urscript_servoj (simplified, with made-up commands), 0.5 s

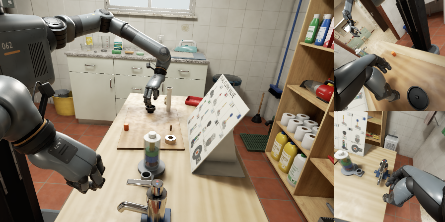R joints 60 121 -81 129 -75 33 -148, 409 -280 190, -16 36 -92, 97 -12 -21, 22, tips 17 28 124, 25 66 125, 6 66 125, -13 40 67. L joints 71 89 -90 93 140 -72 -106, 463 381 107, 1 0 -100, 30 96 0, 67, tips 17 -5 124, 27 -88 124, 6 -88 125, -13 -40 66. Torso joints 668. Base. Camera 601 -622 520, -5 91 -42, 100 8 5
right: servoj([1.0425, 2.1110, -1.4082, 2.2452, -1.3075, 0.5721, -2.5899])
right: rq_move(197)
right: set_thumb([0.017, 0.028, 0.124])
right: set_index([0.025, 0.066, 0.125])
right: set_middle([0.006, 0.066, 0.125])
right: set_ring([-0.013, 0.040, 0.067])
left: servoj([1.2442, 1.5611, -1.5772, 1.6265, 2.4391, -1.2554, -1.8485])
left: rq_move(78)
left: set_thumb([0.017, -0.005, 0.124])
left: set_index([0.027, -0.088, 0.124])
left: set_middle([0.006, -0.088, 0.125])
left: set_ring([-0.013, -0.040, 0.066])
set_torso([0.668])
set_base([0.000, 0.000, 0.0000])

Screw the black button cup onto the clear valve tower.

right: servoj([1.0423, 2.1105, -1.4079, 2.2447, -1.3086, 0.5724, -2.5890])
right: set_index([0.026, 0.067, 0.125])
left: servoj([1.1222, 1.6547, -1.5819, 1.5553, 2.5501, -1.0817, -1.7688])
left: set_index([0.027, -0.088, 0.125])
set_base([0.000, 0.000, 0.0004])
